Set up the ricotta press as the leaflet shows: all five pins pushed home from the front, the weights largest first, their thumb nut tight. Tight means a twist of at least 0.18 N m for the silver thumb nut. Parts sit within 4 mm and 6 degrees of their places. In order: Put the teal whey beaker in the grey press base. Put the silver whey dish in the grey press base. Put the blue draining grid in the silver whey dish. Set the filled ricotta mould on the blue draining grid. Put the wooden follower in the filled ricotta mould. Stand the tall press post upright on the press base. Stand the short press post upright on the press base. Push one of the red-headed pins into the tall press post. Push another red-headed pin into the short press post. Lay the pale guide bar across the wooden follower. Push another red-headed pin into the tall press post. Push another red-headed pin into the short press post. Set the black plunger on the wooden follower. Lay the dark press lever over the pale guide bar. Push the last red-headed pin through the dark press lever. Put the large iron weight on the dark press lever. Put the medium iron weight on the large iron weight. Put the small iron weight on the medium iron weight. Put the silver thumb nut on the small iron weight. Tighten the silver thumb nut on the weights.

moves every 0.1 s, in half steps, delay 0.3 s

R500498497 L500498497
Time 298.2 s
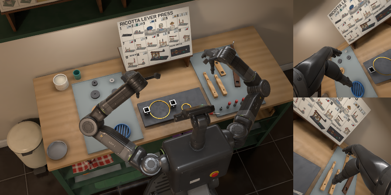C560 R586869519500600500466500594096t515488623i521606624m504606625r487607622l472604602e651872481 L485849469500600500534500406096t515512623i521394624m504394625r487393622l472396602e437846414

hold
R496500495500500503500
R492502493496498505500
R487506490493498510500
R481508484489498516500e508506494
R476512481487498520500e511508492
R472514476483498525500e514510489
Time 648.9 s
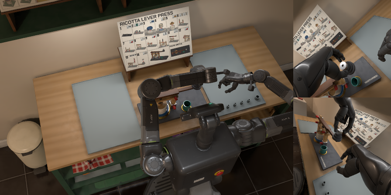C560 R607886490464593488418475551015t515526624i515569625m507543574r490541566l478539560e690839423 L571870494497600500528501404037t515479625i524428625m507427626r490460566l478461559e502816443

L496498498
hold
Lt500495499i500503500m500504499
Lt500494499i500504500m500506499
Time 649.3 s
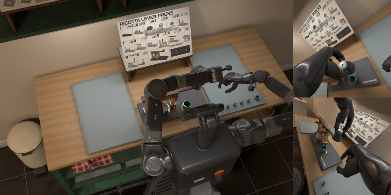C560 R607886490464593488418475551015t515526624i515569625m507543574r490541566l478539560e690839423 L571870494496600500546501411037t515479625i524428625m507427626r490460566l478461559e509818443

Lt500495500i500504500
Lt500497500i500504500m500504500
L496496498500506500500t500497500i500504500m500504500
L496496498500524500500t500501500i500504500m500499500
L497498500499548498500t500499500i499500500m499500500
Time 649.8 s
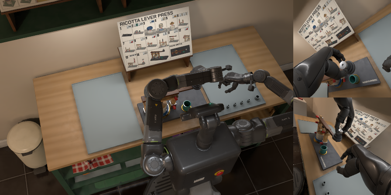C560 R607886490464593488418475551015t515526624i515569625m507543574r490541566l478539560e690839423 L571870494496600499546501411028t515474624i524431625m507432625r490460566l478461559e509818443

L497498500496578498500t500490498i499503499m500504499r500499498l500500499
L497498500496602498500t501483496i499506498m500508498r500500497l501500497
L497498500496614498500t501482495i499509498m500509497r500500497
L497500500496614498500t501482494i499509497r500500497l501499497e427542502
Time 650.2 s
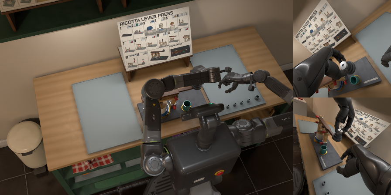C560 R607886490464593488418475551015t515526624i515569625m507543574r490541566l478539560e690839423 L571870494496600500531501405026t515475625i524434625m506433625r490460566l478461559e505818443

L500498500496608498500t500481494i499510497m499510496r500500497
L500498500496604498500r500500497l500500498e472540503
L500498500496602498500r500500497l500500498
L498498501496602498500e516540511
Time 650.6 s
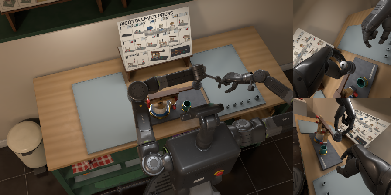C560 R607886490464593488418475551015t515526624i515569625m507543574r490541566l478539560e690839423 L571870494495600499459497409022t516471624i524435625m506434625r490460563l479460556e488825443

L500500500496602498500r500499497l500499498e541532515
L499498498496606498500e568520517
L500498497496602498500e584502512
L500500497496590498500r500499499l500499499e595480507
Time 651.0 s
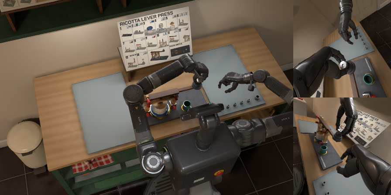C560 R607886490464593488418475551015t515526624i515569625m507543574r490541566l478539560e690838423 L571870494495600499409495458021t516472624i524435625m505435625r490460559l479460553e485834445

L499498498499564498500
L498498497500532500500e547486500
L496498495500510500500r499499499
R496498498 L496498498
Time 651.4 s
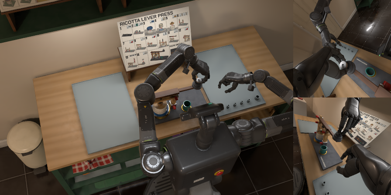C560 R607886490464593488418475551015t515526624i515569625m507543574r490541566l478539560e690839423 L571870494496600499403497525021t516471624i524435625m505435625r490459557l478459552e500834447

hold
hold
hold
hold
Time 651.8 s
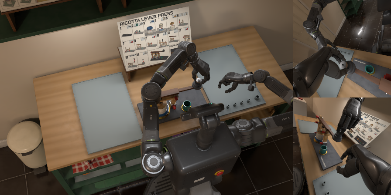C560 R607886490464593488418475551015t515526624i515569625m507543574r490541566l478539560e690838423 L571870494497600499408497539021t516472624i524435625m505435625r490458556l478458551e505833447

hold
L498498497501500502500t499490497i499505498m500505498
Lt500499500i500501500m500501500
Lt500501500i500499500m500499500
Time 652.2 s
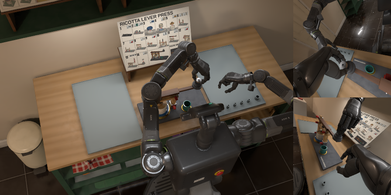C560 R607886490464593488418475551015t515526624i515569625m507543574r490541566l478539560e690838423 L571870494496600499408497538021t516472624i524435625m505435625r490458556l478458551e505833447

L499498498500496500500t500501500i500498500m500498500
L499498498502478499500t500501500i500498500m500498500
L499498498503452500500t500502500i500497500m500497500
L496498498504422502500t500505500i500495500m500495500r500502502l500501501e420470487
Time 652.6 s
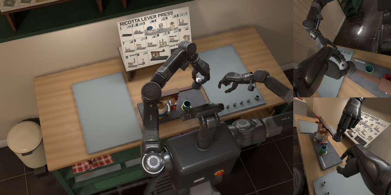C560 R607886490464593488418475551015t515526624i515569625m507543574r490541566l478539560e690838423 L571870494496600499408496538024t516474624i524434625m505434625r490458556l478458551e505832447

L498498497506402501500t499504500r500502506l501502505
L498498497504396499500t499503500m501497500l500501503e439426468
L501496494503402498500l501502504
L500496497504406499500r500500502l501502503
